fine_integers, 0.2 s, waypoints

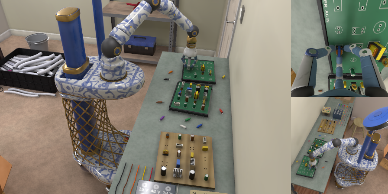R 470 334 42, 0 0 -100, 88 -48 0, 27, tips 0 -22 146, 19 11 146, -19 10 146. Base. Camera 517 -1204 940, -17 78 -61, 98 22 0
47017,33404,4213,26968,16088,23,2703,0,-2170,14610,1876,1067,14638,-1861,1030,14626,0,0,0

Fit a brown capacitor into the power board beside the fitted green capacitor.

47026,33390,4408,26966,16130,32,2697,0,-2181,14610,1841,1074,14633,-1868,1048,14622,1,99,1
